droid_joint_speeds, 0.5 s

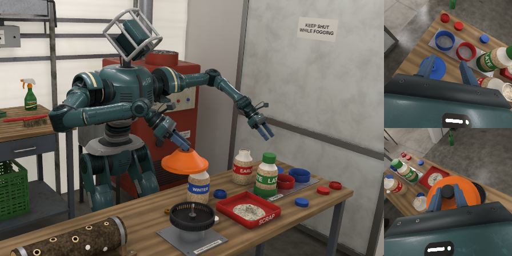R joints 81 44 -70 91 -100 51 4, 627 -126 310, 60 54 -60, 67 -74 1, 28. L joints 42 95 -56 106 -126 37 51, 487 541 189, 71 21 -68, 29 -96 1, 60. Torso joints 436. Base. Camera 1648 -1021 797, -71 64 -30, 65 75 6

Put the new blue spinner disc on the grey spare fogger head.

[0.00, 0.00, 0.00, 0.00, 0.00, 0.00, 0.00, 1.00, 0.00, 0.00, 0.00, 0.00, 0.00, 0.00, 0.00, 0.46, 0.000, -0.031, 0.077, 0.000]
